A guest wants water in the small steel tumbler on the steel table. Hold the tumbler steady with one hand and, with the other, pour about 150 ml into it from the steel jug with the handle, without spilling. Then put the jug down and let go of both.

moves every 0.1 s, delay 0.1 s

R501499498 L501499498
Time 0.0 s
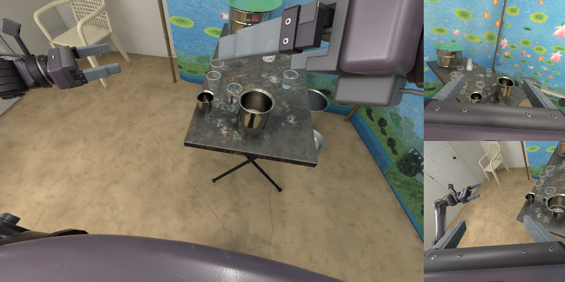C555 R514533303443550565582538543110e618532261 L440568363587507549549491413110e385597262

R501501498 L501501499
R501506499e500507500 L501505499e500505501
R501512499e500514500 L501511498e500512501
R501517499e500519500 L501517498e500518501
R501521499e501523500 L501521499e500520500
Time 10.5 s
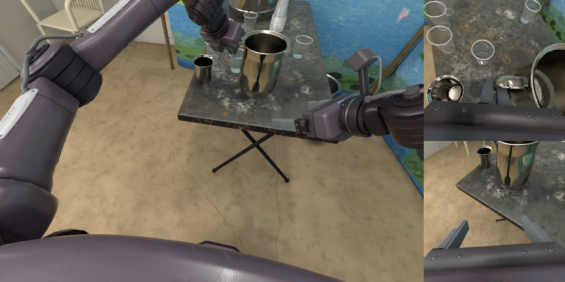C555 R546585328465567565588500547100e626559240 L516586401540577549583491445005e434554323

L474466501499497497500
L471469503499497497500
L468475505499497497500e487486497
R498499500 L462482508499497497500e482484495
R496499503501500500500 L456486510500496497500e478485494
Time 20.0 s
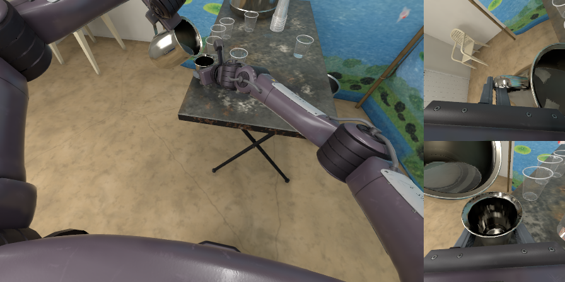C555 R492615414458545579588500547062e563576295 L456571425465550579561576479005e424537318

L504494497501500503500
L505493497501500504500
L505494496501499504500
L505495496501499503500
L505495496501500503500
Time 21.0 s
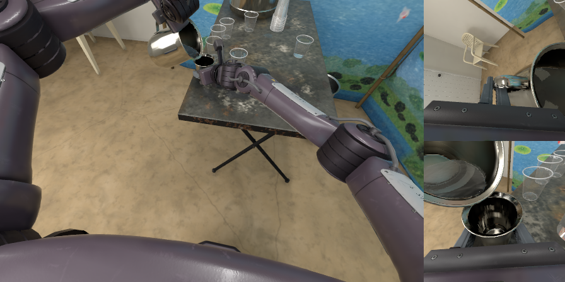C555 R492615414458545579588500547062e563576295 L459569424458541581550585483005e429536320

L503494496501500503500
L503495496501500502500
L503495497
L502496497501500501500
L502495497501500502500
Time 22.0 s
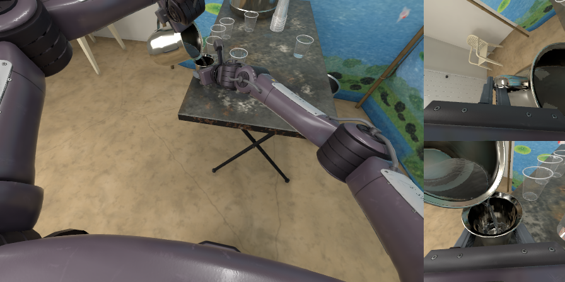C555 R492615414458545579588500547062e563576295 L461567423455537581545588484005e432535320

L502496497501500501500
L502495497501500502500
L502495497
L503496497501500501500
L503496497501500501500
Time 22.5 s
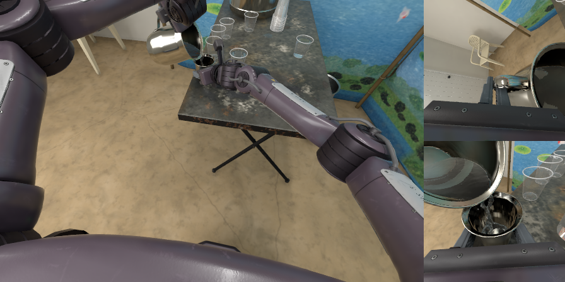C555 R492615414458545579588500547062e563576295 L462566423455536582543589485005e433535320

L502496497
L502496497501500501500
L502496497501500502500
L502496497
L502496497
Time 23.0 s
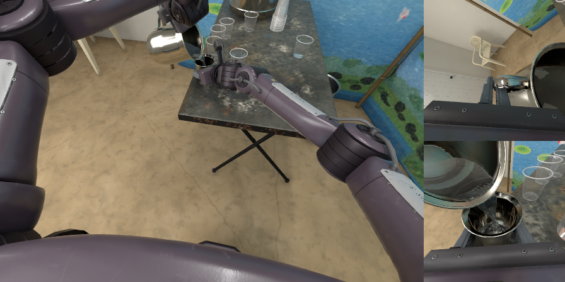C555 R492615414458545579588500547062e563576295 L462566423454534582541590486005e434535320

L502495497501500501500
hold
L502496497501500502500
L502496497
L502496497
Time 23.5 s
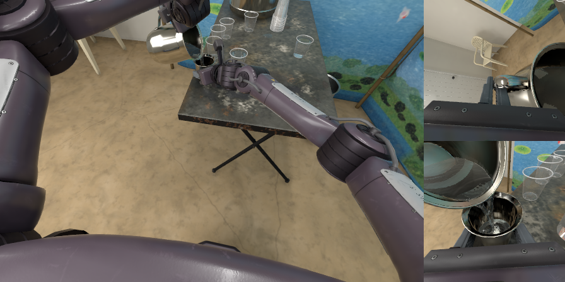C555 R492615414458545579588499547062e563576295 L463565423453533582539591486005e435535320

L502496497501500501500
L502496497
hold
hold
hold
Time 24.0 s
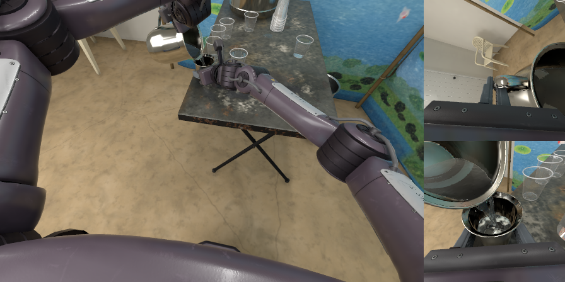C555 R491615414458545579588500547062e563576295 L463565423453532582539591486005e435535320

hold
hold
hold
hold
hold
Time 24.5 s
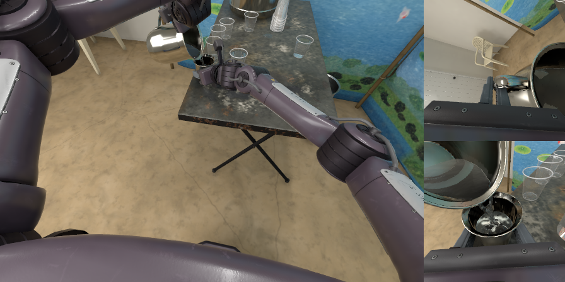C555 R491615414458545579588499547062e563576295 L463565423453532582539591486005e435535320

hold
hold
L499499498500499498500
L496501499499499496500
L493503500498500493500
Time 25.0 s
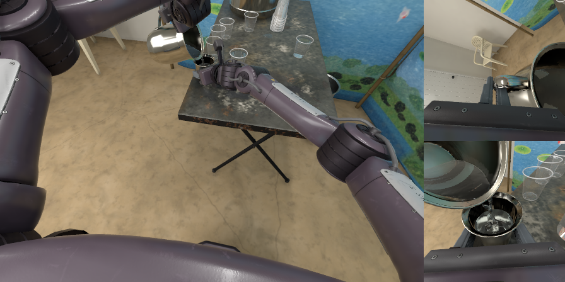C555 R491615414458545579588500547062e563576295 L463566423453534582541590486005e435535320

L491504500497500491500
L489501501497500490500
L489497501497500488500
L489494501496500486500
L489493501496500485500
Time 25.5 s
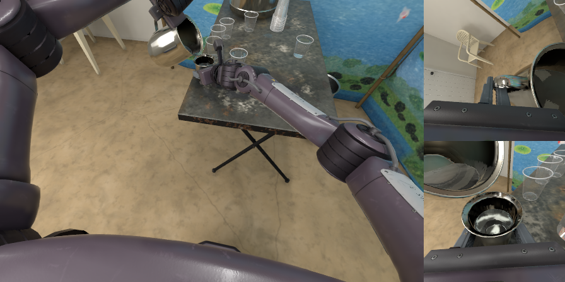C555 R492615414458545579588499547062e563576295 L457568425462549579558579480005e428535319

L488491502496500484500
L489490502495500484500
L489488501495500484500
R501498498500500501538 L490489501496500484500
L489489501496499483500
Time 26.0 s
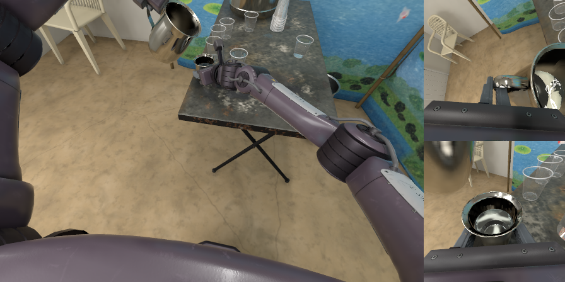C555 R492615414458545579588500547062e563576295 L450564427479566573579555472005e422534317

R501498498500500500500 L490488501495499483500
L491488501495500484500
L493489500496500486500
L495492499498500489500
L497494498499500492500
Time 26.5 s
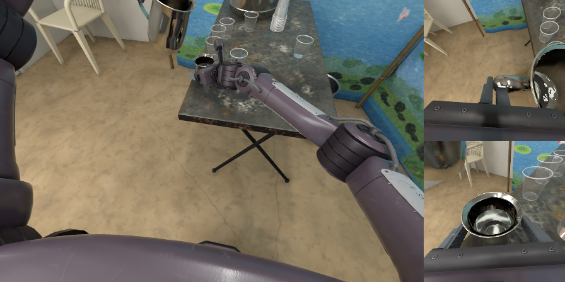C555 R492615414458545578588500547100e563576295 L445560429499575566590529469005e423532317

L498496498
L500496497499499498500
L502497496499500498500
hold
hold
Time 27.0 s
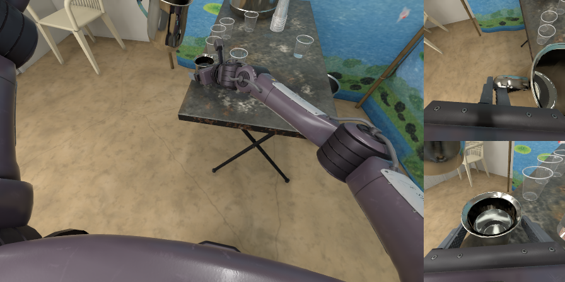C555 R492615414458545578588500547100e563576295 L444559429502576565592525468005e424531317

hold
hold
L502497496
R500498497
L502496496
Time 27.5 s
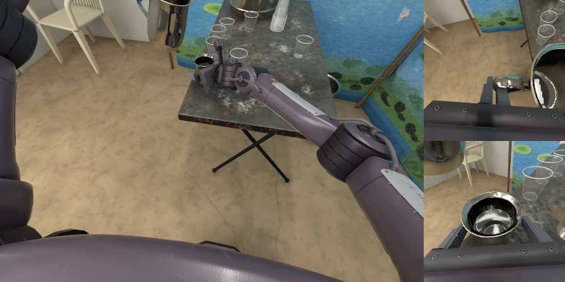C555 R492615414458545578588500547100e563576295 L444559429502576565592525468005e424531317

hold
L502497496
hold
L501497496
R502498497
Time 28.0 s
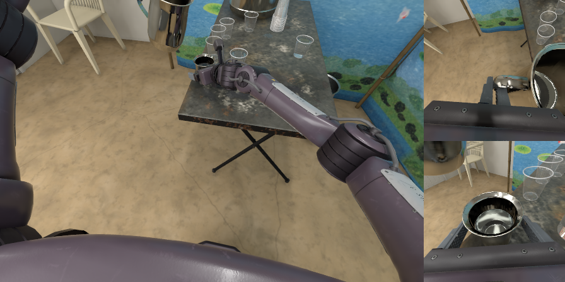C555 R492615414458545578588500547100e563576295 L444559429502576565592525468005e424531317

R504495492
R508492484
R513488477 L502497496500500497500
R516486473 L502497495
R517484468 L503498494499500497500
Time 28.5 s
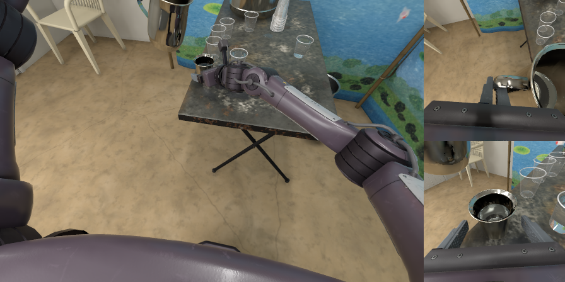C555 R496611406458545579588500547100e572578293 L444559429503576565592524468005e423531317

R519479463 L505500492498501495500
R523476460 L510503489497502492500
R525477459499500499500 L513506485497503489500
R527480456497500499500 L515508483496503487500
R531482453496500498500 L516508482495503486500
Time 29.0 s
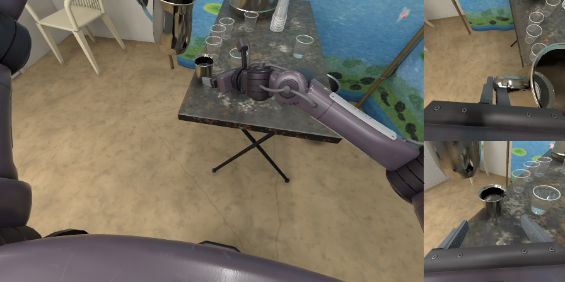C555 R507600386458546578588500547100e593578283 L448562425514578561593512464005e420533316

R535484452495500497500 L521507482496504487500
R535486452494500497500 L525505482497504489500
R535486452494500497500 L530503483497503492500
R537485451494500497500 L538502483498503494500
R537486451494500497500 L545502482498504496500
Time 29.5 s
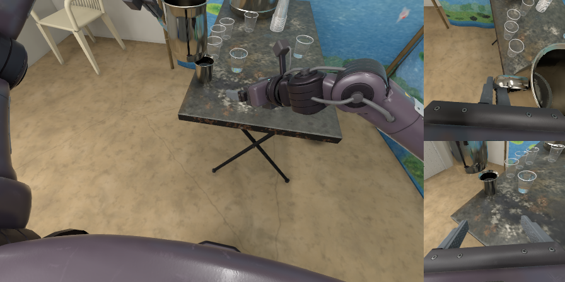C555 R523593363461554574588500547100e611573269 L459567418529578555591495459005e414540316

R535487452494500497500 L548501482499504497500
R534487453494500497500 L550500483499504498500
R534486454494500497500 L550500483499503498500
R529488461495500497500 L549500483499503497500
R520492472496500498500 L548501483499504497500e520494506
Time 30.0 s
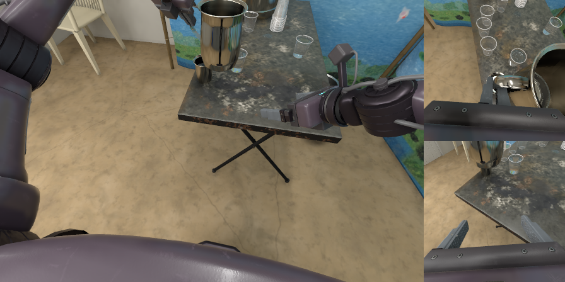C555 R543585335465564568588499547100e624563249 L488569408534578553588493453005e420542319

R510496485 L545506485499504497500e520494506
R503498494 L541511486499504498500
L536520489499505498500
L531527492499505498500
L526530493499504497500
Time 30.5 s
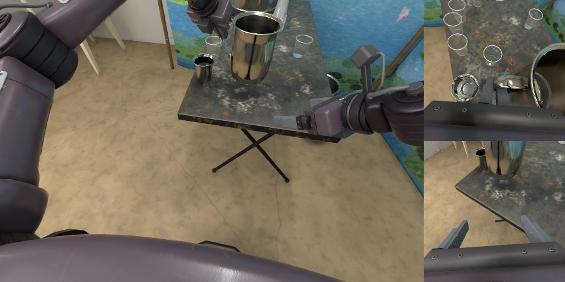C555 R547584330465566566588500547100e626559241 L511577402538578549584493446005e429543322

R499498499 L522529493499504497500
L516527495499504498500
L512524496499503498500
L507519496
L503513497
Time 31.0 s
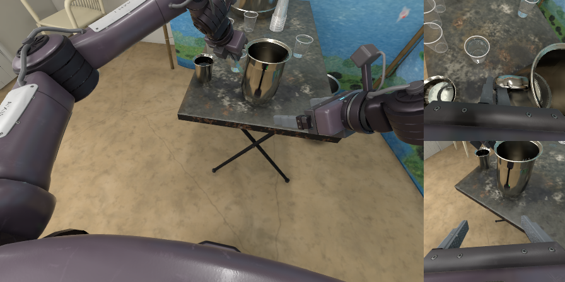C555 R547583330465567566588500547100e626559241 L521594400541578547581493441005e434551323

L499508498
L499506498
L499502498
L499501498
hold
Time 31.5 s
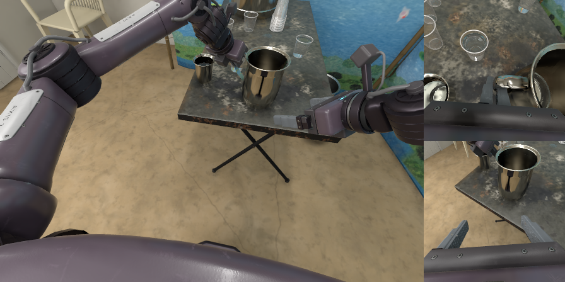C555 R547583330465566566588500547100e626559241 L522598400542577547580492441005e433554323

hold
hold
hold
R499500500
R498500500
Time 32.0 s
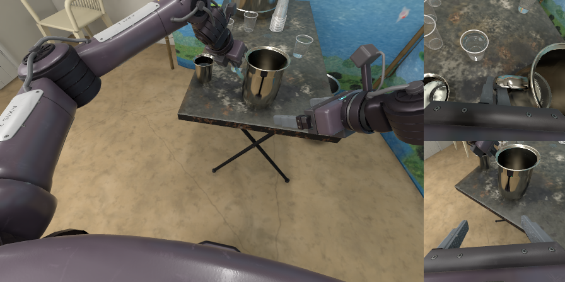C555 R547583330465566566588500547100e626559241 L522599400542577547580492441005e433554323

hold
hold
hold
L499497499499500498500
hold
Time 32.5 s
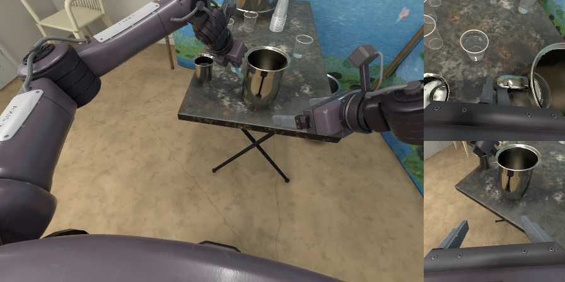C555 R547584330465566566588500547100e626560242 L522599400542577547580492441005e433554323

hold
L499497498
L499497498499500498500
hold
hold
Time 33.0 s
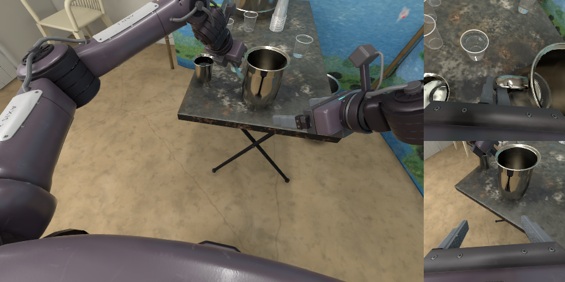C555 R547584330465567566588500547100e626560241 L521599400543577547580491441005e433554323

hold
hold
L499499499500500500527
hold
hold
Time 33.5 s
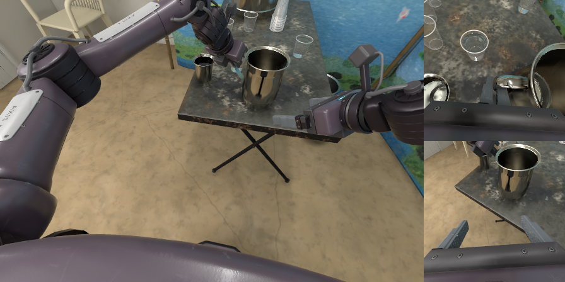C555 R547584330465566566588500547100e626560241 L522598400542577547580492441005e433554323

hold
hold
hold
L499500498
L499500497500500501500
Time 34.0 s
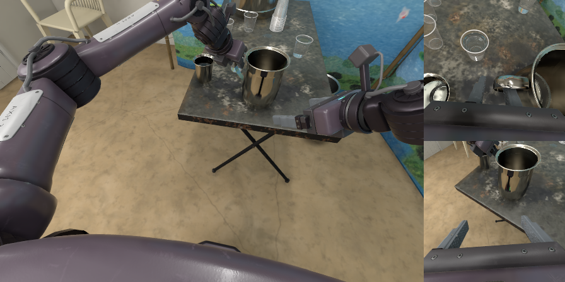C555 R547584330465566566588500547100e626560242 L521598400543577547580491441032e433554323

L497496495
L494488492
L490482489
L488479487
L487475486
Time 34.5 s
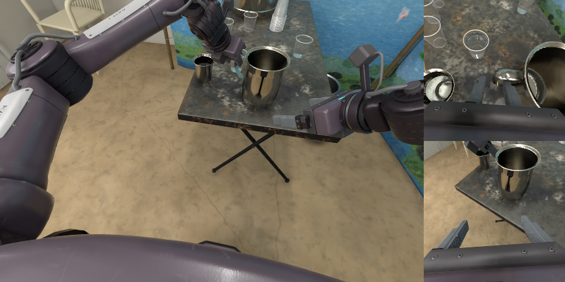C555 R547584330465566566588500547100e626560242 L519594397542578547580492441032e430553322

L486469484
L485465482
L485464482e489479496
L487468485e490475495
L490476489e493477495
